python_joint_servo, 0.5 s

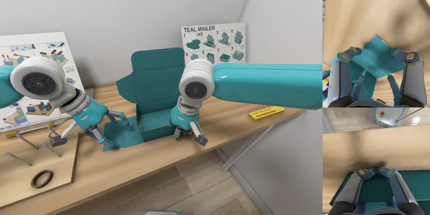R joints 47 21 -71 89 46 -79 12, 396 -60 833, 11 6 -99, 47 88 10, 1, tips 0 -7 123, 8 0 123, 0 7 123, -7 0 122. L joints 27 41 -50 107 53 -71 -17, 377 164 857, 10 -33 -94, -29 89 -34, 86, tips 0 50 123, 50 0 123, 0 -49 123, -50 0 123. Torso joints 569. Base. Head 1 43. Camera 156 1 1169, 73 1 -68, 1 -100 0
right.servo_j([0.819, 0.372, -1.236, 1.551, 0.798, -1.380, 0.211])
right.gripper.move(0.001)
right.move_thumb(0.000, -0.007, 0.123)
right.move_index(0.008, 0.000, 0.123)
right.move_middle(0.000, 0.007, 0.123)
right.move_ring(-0.007, 0.000, 0.122)
left.servo_j([0.466, 0.723, -0.876, 1.867, 0.919, -1.235, -0.304])
left.gripper.move(0.086)
left.move_thumb(0.000, 0.050, 0.123)
left.move_index(0.050, 0.000, 0.123)
left.move_middle(0.000, -0.049, 0.123)
left.move_ring(-0.050, 0.000, 0.123)
torso.move(0.569)
base.move(0.000, 0.000, 0.000)
head.move(0.014, 0.755)

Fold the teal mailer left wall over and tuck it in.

right.servo_j([0.809, 0.358, -1.247, 1.506, 0.795, -1.354, 0.195])
right.gripper.move(0.000)
right.move_thumb(0.000, 0.004, 0.116)
right.move_index(-0.007, 0.000, 0.113)
right.move_middle(0.000, -0.011, 0.112)
right.move_ring(0.010, 0.000, 0.112)
left.servo_j([0.462, 0.711, -0.885, 1.834, 0.914, -1.214, -0.321])
left.gripper.move(0.087)
left.move_middle(0.000, -0.050, 0.123)
head.move(0.012, 0.754)
